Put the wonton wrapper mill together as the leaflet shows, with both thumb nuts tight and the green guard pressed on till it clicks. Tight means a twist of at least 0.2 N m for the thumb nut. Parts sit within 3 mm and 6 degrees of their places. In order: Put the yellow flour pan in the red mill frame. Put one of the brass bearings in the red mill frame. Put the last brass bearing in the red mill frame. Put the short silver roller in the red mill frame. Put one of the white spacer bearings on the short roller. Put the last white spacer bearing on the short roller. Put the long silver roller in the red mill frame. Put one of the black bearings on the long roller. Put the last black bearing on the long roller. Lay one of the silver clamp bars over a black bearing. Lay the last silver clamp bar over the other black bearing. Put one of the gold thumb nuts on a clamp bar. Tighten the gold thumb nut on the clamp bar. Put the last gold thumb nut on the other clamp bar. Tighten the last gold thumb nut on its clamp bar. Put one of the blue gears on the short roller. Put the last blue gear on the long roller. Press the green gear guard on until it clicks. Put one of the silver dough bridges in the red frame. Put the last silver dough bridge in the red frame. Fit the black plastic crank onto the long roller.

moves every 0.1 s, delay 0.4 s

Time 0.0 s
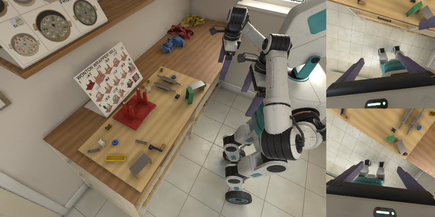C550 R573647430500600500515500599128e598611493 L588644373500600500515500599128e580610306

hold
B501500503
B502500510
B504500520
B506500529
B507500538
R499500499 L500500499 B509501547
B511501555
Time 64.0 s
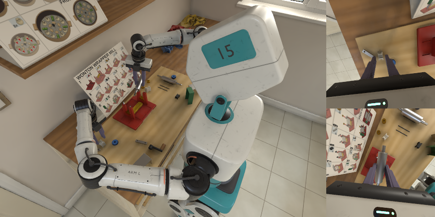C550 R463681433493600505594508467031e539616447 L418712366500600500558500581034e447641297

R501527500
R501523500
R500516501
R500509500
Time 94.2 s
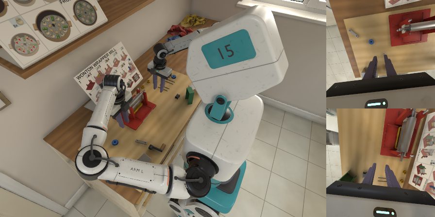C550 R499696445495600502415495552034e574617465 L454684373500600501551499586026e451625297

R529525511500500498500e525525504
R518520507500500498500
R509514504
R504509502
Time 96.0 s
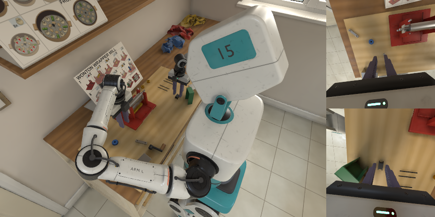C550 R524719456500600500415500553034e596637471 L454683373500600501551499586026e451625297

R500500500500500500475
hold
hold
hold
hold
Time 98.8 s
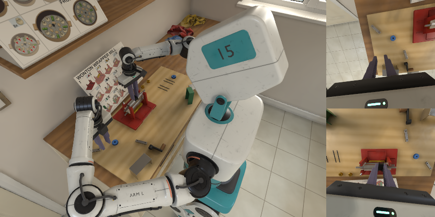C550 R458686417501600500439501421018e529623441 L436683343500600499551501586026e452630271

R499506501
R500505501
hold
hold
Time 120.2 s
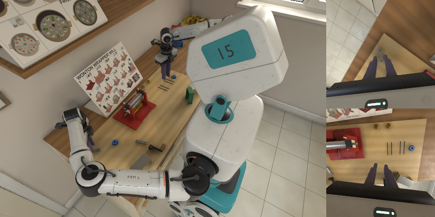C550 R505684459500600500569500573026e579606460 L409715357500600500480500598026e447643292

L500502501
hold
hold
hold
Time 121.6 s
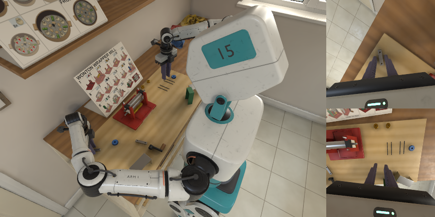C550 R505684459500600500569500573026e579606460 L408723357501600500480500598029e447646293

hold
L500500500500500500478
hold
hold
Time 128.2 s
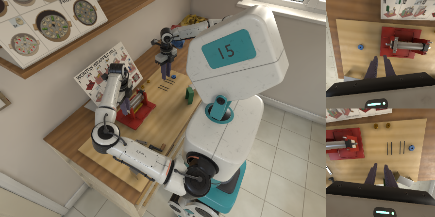C550 R505684459500600500569500573026e579606460 L454688388499600501523500597029e453628313

L506529472500488499500
L503524484500493499500
L502517492499496499500
L501511497
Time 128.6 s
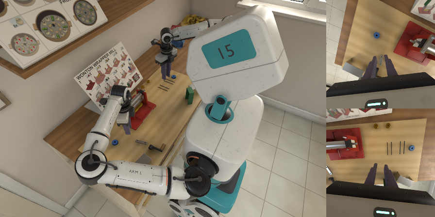C550 R505684459500600500569500573026e579606460 L458699367499600500493499600029e448632292

L500506499500499500500
L500503500500499500500
hold
L500500500
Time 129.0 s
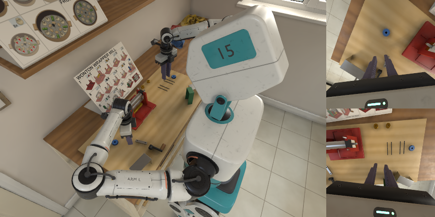C550 R505684459500600500569500573026e579606460 L459707363500600500486500599029e448636288

hold
hold
B500500497
B500500487
L500500500 B500500471
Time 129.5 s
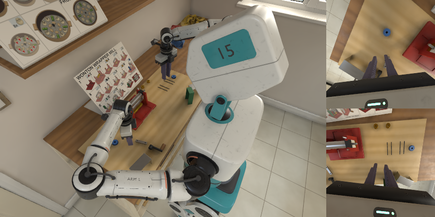C550 R505684459500600500569500573026e579606460 L459708363500600500485500599029e448637288

R501500501 L501500501 B500500456
B500500444
L500500501 B500500436
R501500500 B500500433
B500500434
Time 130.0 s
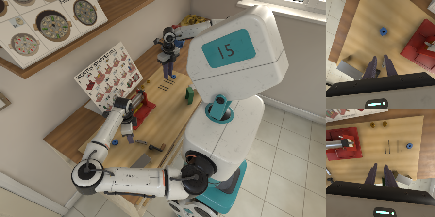C550 R512684462500600500573500568026e589606458 L460708369500600500491500600029e444637298

B500500439
B500500447
B500500459
B500500474
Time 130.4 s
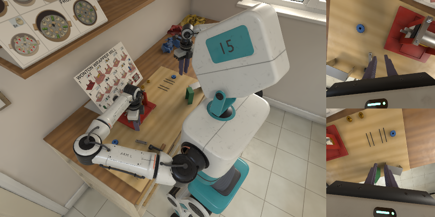C550 R538684471500600500585500553026e613606451 L469708390500600500511500599029e439637324

R499500500
R498500500 L499500499
hold
hold
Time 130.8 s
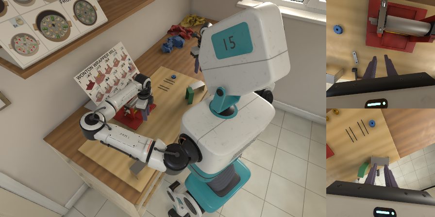C550 R559684473500600500592500539026e628606444 L478708403500600500525500597029e438637341

hold
L499497494
L496495485
L493497471
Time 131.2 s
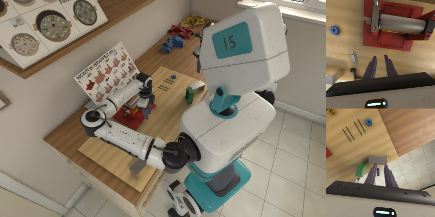C550 R559684473500600500592500539026e627606444 L478708404500600500526500597029e438637340

L490502459
L488507452
L488512450
L491516457
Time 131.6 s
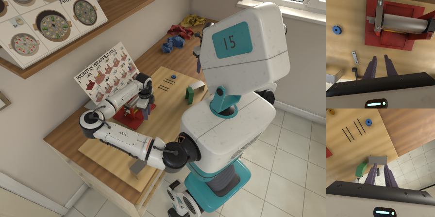C550 R559684474500600500592500539026e628606444 L477707399500600500526500597029e436636333

L493517468
L495516481
L498513490
L499509496
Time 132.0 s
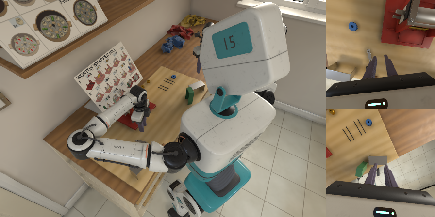C550 R559684473500600500592500539026e628606444 L473710381500600501526499597029e433639316

L499505499
L500502500
hold
hold
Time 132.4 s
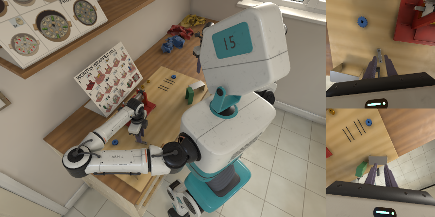C550 R559684473500600500592500539026e628606444 L471717370500600500526500597029e432644306

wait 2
L500504500
L500508499
L499511499
L499511499e500501500
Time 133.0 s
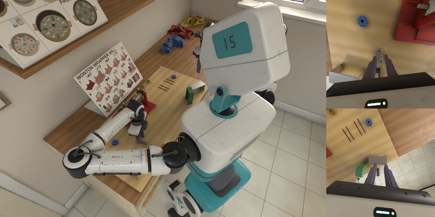C550 R559684473500600500592500539026e628606444 L470718370500600500526500597029e432644306

L500510500e500501501
L500507500e500500501
L500505500e500502500
Le500500500
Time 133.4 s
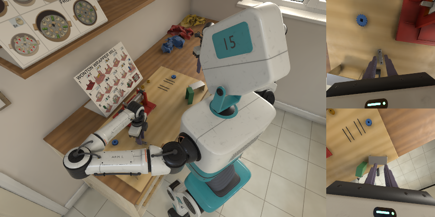C550 R559684473500600500592500539026e628606444 L470722370500600500526500597029e432645306

L500501500
hold
hold
L500500500499500500478
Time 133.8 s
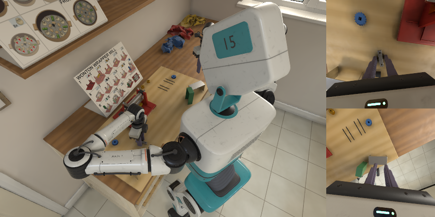C550 R559684473500600500592500539026e628606444 L470725370500600500526500597029e432646306

hold
hold
hold
hold
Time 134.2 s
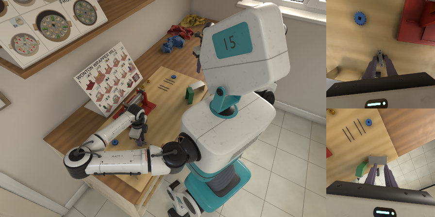C550 R559684473500600500592500539026e628606444 L470725370500600500526500597029e432645307

hold
hold
hold
hold
hold
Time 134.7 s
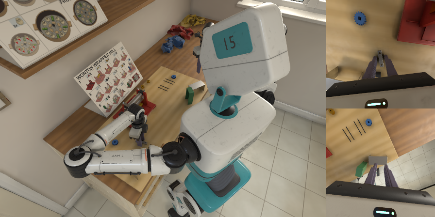C550 R559684473500600500592500539026e628606444 L470725370500600499526501597027e432645307

L500493500
L500484501500501500500
L500470507500502500500
L499459514500502500500
L498456526500504500500
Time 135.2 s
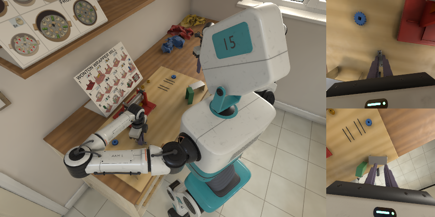C550 R559684473500600500592500539026e628606444 L470724370500600499526501597013e432645307

L498458537500505500500
L498463545500506500500
L498469550500506500500e509482545
L498475553501506500500e512484545
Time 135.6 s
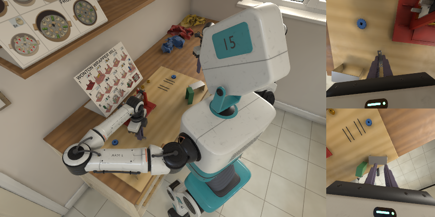C550 R559684473500600500592500539026e628606444 L470710375500600500529500596013e432639312

L497479555501507500500e515488545
L497483557501507500500e518492545
L497486558502506501500e522493546
L497490558502505501500
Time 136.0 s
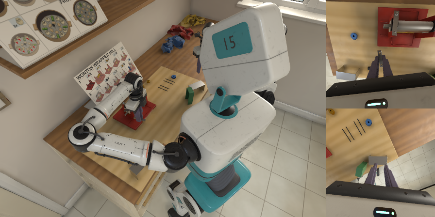C550 R559684473500600500592500539026e627606444 L469694395500600499538501593013e436631331

L496493557502505501500
L496498549501504501500
L497503539501503501500
L498508525
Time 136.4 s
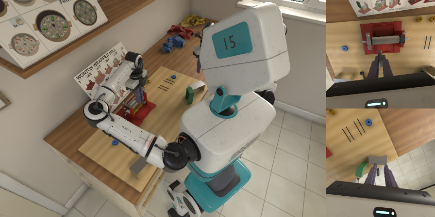C550 R559684474500600500592500539026e627606444 L468686421501600499547500588013e446628353

L498510513
L497509505
L498507501
L499506500
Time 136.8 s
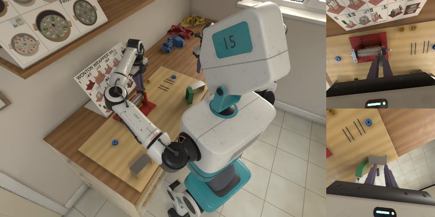C550 R559684474500600500592500539026e628606444 L468686440501600499552500586013e458630367

L500504500
L500502500
L500501500
hold
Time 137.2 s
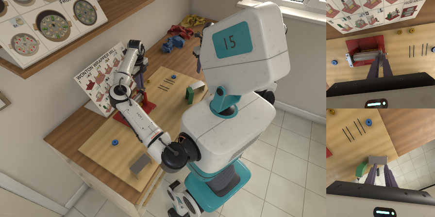C550 R559684473500600500592500539026e628606444 L467689442501600500552500586013e458631368

hold
hold
L500502499
L500505499
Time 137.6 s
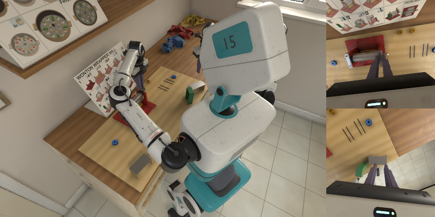C550 R559684473500600500592500539026e628606444 L467690442500600500552500586013e458632368

L500506500
L500506500
L500506500
L500506500
L500506500
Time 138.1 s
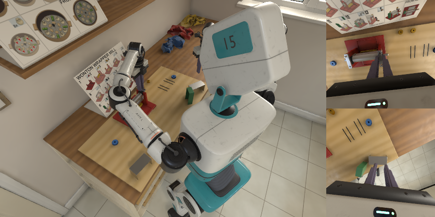C550 R559684473500600500592500539026e628606444 L467692442500600500552500586013e458632368

L500506500
L500505500
L500503500
hold
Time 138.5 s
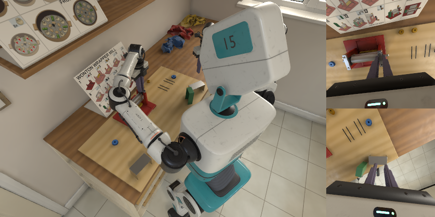C550 R559684473500600500592500539026e628606444 L467695442500600500552500586013e457634368

hold
L500501500500500501515
L500501500500500501509
L500501500500500500500
hold
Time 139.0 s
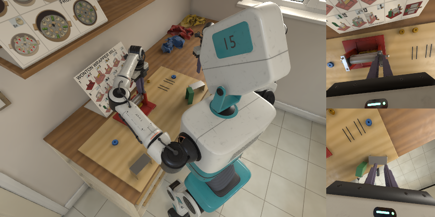C550 R559684473500600500592500539026e628606444 L467696442500600500552500586013e457634368

hold
hold
hold
hold
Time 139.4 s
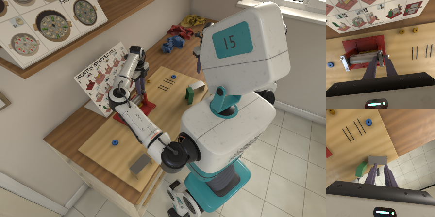C550 R559684473500600500592500539026e628606444 L467697442500600500551500586028e457634368

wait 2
R506499504500501500513 L500492500
R514499509 L501483498
R527503516500503500500 L506472490
R538508523500505500500 L510465480
R544511528500507500500 L516469467
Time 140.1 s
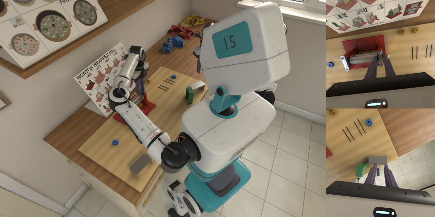C550 R560684474500600500592500538026e628606444 L467695442500600500551500586022e457634368

R547514529500508500500 L521479457
R548517530500509500500 L520492458e482491472
R548519530501509499500 L516502465e487495478
R547520530501509499500 L511508477
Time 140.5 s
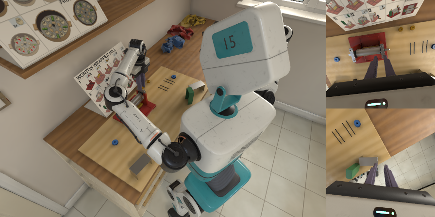C550 R576686484500600500595500531026e638611443 L471682433500600501552499586022e453627361

R546522530500510499500 L507509487
R545525529500509499500 L503508494
R542528526501508499500 L501506498
R534527521501506499500
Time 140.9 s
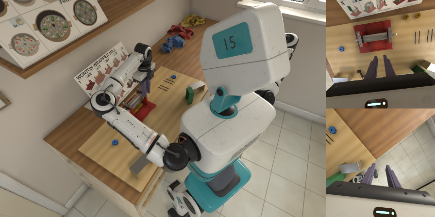C550 R597695497499600500598501518039e648620442 L478681418499600501552499586022e446625351

R525525516501504500500
R515520510501503500500
R507515505
R502509502
